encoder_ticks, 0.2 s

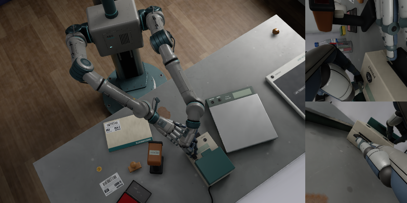R joints 112 0 47 72 83 9 -125, 643 169 -7, 15 31 -94, 75 58 31, 29, tips 56 104 74, 27 141 91, -3 155 89, -22 143 90, -39 120 81. L joints 122 -4 -20 56 -110 43 28, 802 218 90, 68 27 -69, -36 93 1, 0, tips 12 -37 121, 16 -63 122, 7 -32 70, -8 -29 64, -17 -31 57. Torso joints 574. Camera 1137 70 1452, -43 2 -90, 22 97 -9
3320,2054,2583,2870,2997,2148,621,29,56,104,74,27,141,91,-3,155,89,-22,143,90,-39,120,81,3438,1999,1826,2689,802,2536,2364,0,12,-37,121,16,-63,122,7,-32,70,-8,-29,64,-17,-31,57,574

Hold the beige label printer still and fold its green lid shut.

3308,2053,2587,2863,3079,2161,530,27,56,104,75,27,141,91,-3,151,94,-18,142,93,-39,121,81,3395,2004,1808,2627,782,2550,2399,0,20,-70,102,22,-27,106,7,-32,69,-8,-29,63,-17,-31,57,574
